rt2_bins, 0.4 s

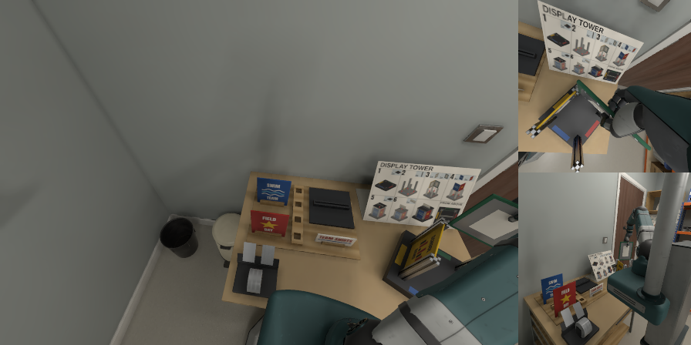R 494 -408 390, -56 21 -80, 75 -28 -60, 0, tips 19 61 113, 23 70 92, 5 73 97. Base. Head 18 50. Camera 14 196 937, 61 20 -77, 30 -95 0

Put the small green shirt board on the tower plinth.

0 129 127 121 128 128 128 255 128 128 128 128 128 128 128 128 128 128 128 128 128 128
